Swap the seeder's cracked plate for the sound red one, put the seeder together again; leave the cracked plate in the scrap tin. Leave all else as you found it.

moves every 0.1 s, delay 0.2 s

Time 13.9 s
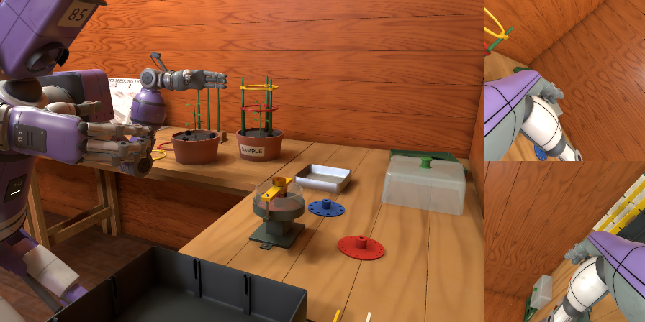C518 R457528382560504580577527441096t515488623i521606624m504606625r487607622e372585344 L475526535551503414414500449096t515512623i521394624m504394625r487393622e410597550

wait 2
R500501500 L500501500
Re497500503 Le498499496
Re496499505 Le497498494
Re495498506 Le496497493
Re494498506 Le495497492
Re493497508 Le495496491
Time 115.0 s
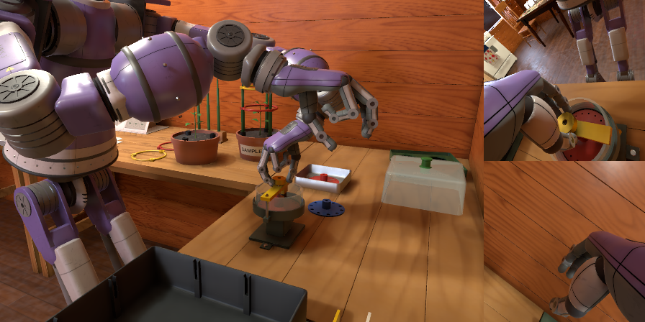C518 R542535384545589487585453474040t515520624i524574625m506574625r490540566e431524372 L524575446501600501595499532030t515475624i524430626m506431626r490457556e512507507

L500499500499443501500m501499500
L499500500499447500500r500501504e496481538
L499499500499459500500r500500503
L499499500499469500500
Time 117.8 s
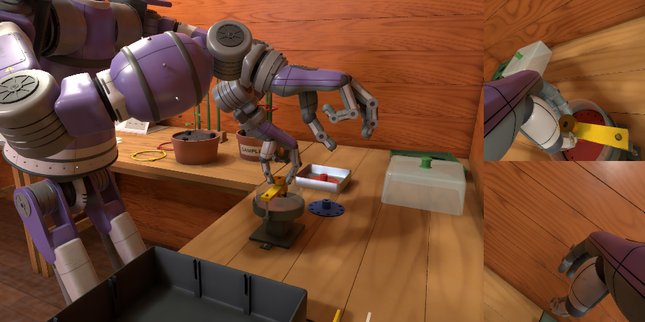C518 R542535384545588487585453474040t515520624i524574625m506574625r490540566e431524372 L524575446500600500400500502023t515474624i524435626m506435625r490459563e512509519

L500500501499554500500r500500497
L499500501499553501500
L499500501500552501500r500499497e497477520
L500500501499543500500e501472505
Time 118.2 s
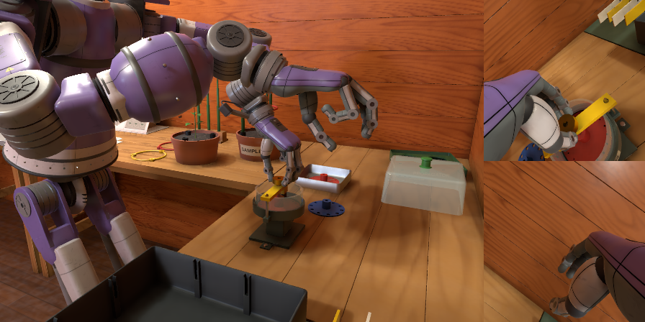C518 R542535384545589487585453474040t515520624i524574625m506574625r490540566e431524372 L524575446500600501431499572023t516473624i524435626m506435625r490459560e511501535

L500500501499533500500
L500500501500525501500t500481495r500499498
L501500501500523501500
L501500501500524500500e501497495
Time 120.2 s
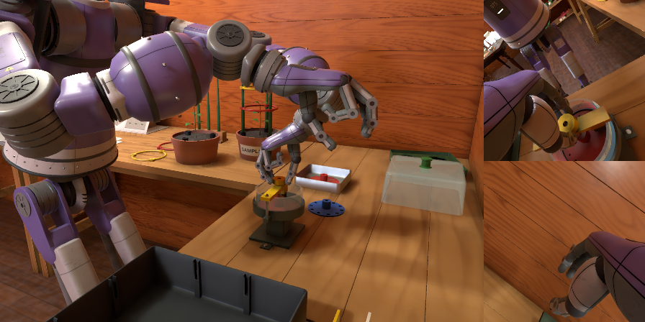C518 R542535384545588486585453474040t515520624i524574625m506574625r490540566e431524372 L524575446500600500595500470026t515474624i524433626m506433626r490458556e509506493

L501500501500444500500t501503500i500498500m500497500
L500499500500443500500t501506500i499493499m500494499r500501503e505498558
L500499500500443501500t500504500i500493499m500494499r500501505
L500499500500444501500t500502500i499495499m500496500r500501505e497492554
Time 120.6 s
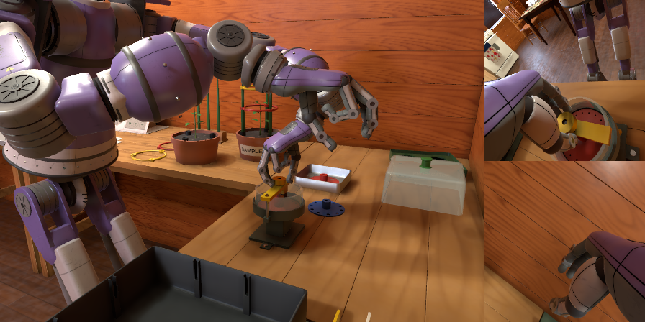C518 R542535384545588487585453474040t515520624i524574625m506574625r490540566e431524372 L524575446501600500590499543033t515477624i524429626m506429626r490458557e513506514

L499500500499445501500i500500499m500499500r500501506
L499499500499449500500i500502500m500501500r500501505e496479535
L499499500499460501500
L500498500499469501500m500501500r500500502
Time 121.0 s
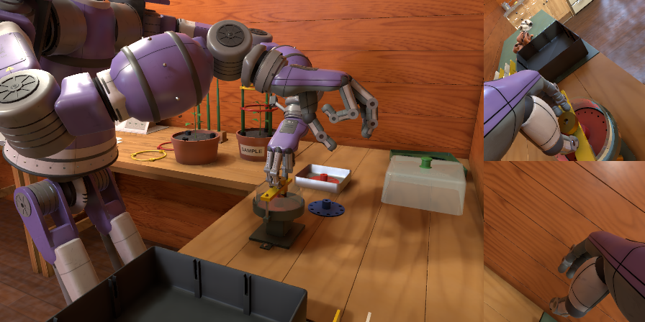C518 R542535384545589487585453474040t515520624i524574625m506574625r490540566e431524372 L524575446501600501540499592039t515480624i523426625m506425625r490459563e512503530

L499501500499473500500e501480504
L499500500499474500500e500486503
L498500500500472501500
L500499500500470501500
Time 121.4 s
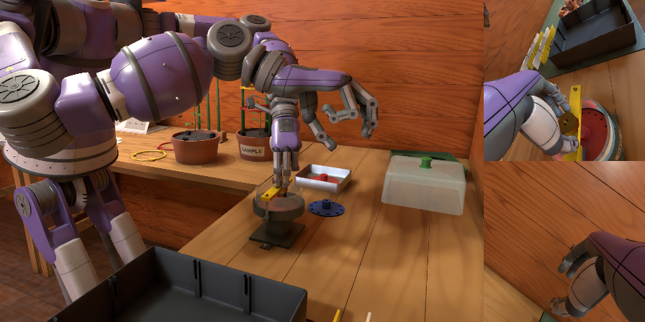C518 R542535384544589487585454474040t515520624i524574625m506574625r490540566e431524372 L524575446500600500496500600038t515479624i524427625m506427625r490460566e512494535

L501500500500470500500
L501500500500466500500
L501500499500456500500
L501500499500448499500
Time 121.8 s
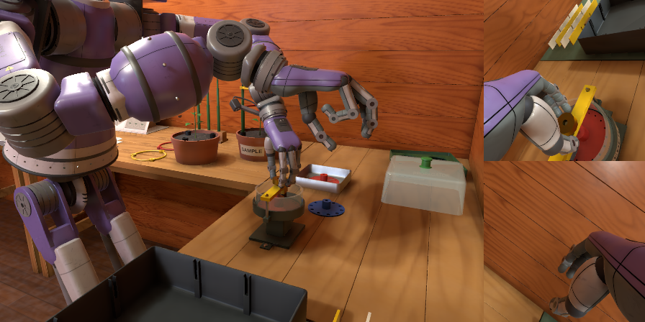C518 R542535384544589487585454474040t515520624i524574625m506574625r490540566e431524372 L524575447499600500454499589038t515479624i524427625m506427625r490460566e511496538

L501499499500444499500e505520465
L500500499501443499500
L500500499501443500500e503517451
L500500500501448500500t500496500i500504500m500504500
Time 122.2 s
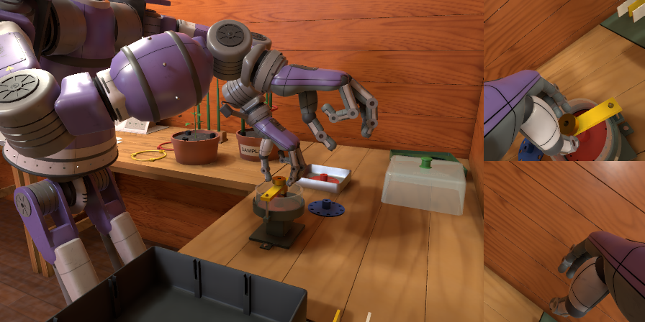C518 R542535384544589486585453474040t515520624i524574625m506574625r490540566e431524372 L524575446499600499406500533038t515479624i524427625m506427625r490460566e511506530

L500500500501458500500t500495500i500505500m500505500
L499501500501473500500t500495500i500505500
L499501500501487500500t500499500i500505500m500505500
Lt500501500i500505500m500505500
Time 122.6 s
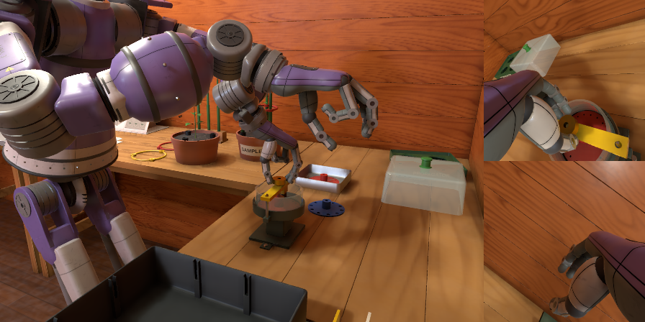C518 R542535384545589486585453474040t515520624i524574625m506574625r490540566e431524372 L524574446500600499407500463029t515476624i524431625m506431625r490460566e511514511

Li500505500m500505500
Lt500497500i500501500m500501500
L499500500500508500500t501489497i499504498m500503498r500500499e502494505
L499500500500528500500t502481495i499507497m500506497r500500497
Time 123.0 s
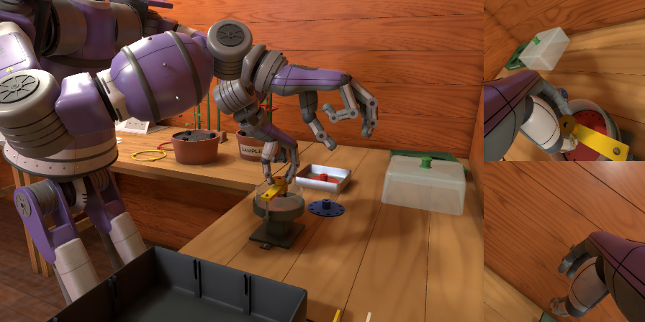C518 R542535384545589486585453474040t515520624i524574625m506574625r490540566e431524372 L524575446500600500408500461027t515477625i524435626m506435626r490460566e510514510

L500500500500545500500t501480494i499510497m500509496
L500500500500552500500t501482495i499511497m500510496r500500497e502482544
L500500500499552500500r500500497
L500500500499552501500m500509497
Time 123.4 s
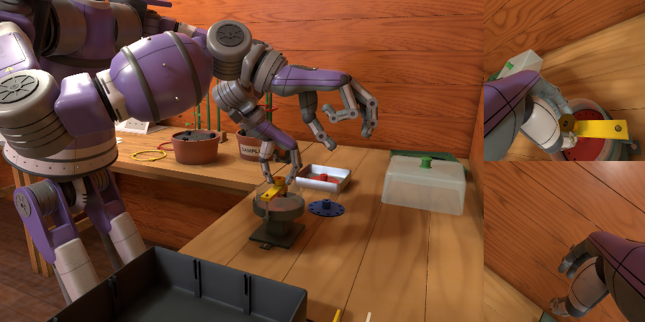C518 R542535384545588487585453474040t515520624i524574625m506574625r490540566e431524372 L524575446500600500400500505023t516473624i524435625m506435625r490460563e512511518

L500500500500553501500r500500497e495481535
L499500501500551500500
L499500501499547500500r500499497e500474512
L500500501499538501500
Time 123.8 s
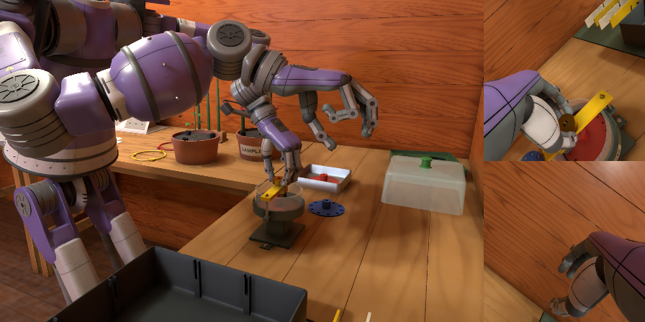C518 R542535384545588486585453474040t515520624i524574625m506574625r490540566e431524372 L524575446500600501431499573023t516473624i525435625m506435625r490459560e511503535

L500500501499529501500
L500500501500525501500r500499498
L501500501500524500500
L501500500500525500500e500511498
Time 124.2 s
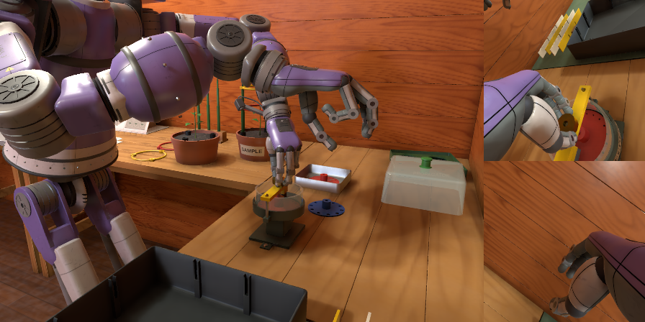C518 R542535384545589487585453474040t515520624i524574625m506574625r490540566e431524372 L524575446500600500478500597023t515473624i525435625m506435625r490458557e511494537

L501500500500527500500e498527502
L501500501500528500500e497532499
L501500501500533500500
L501500501500541501500
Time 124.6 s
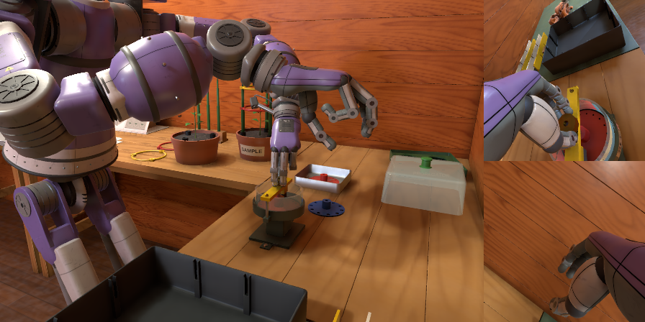C518 R542535384545589486585453474040t515520624i524574625m506574625r490540566e431524372 L524575446500600500516500599023t516473624i525435625m506435625r490458556e511497535

L501500500500549501500
L501500500500552500500
L500500501500552500500t499483495r499499500
L501500501501553500500e500501444
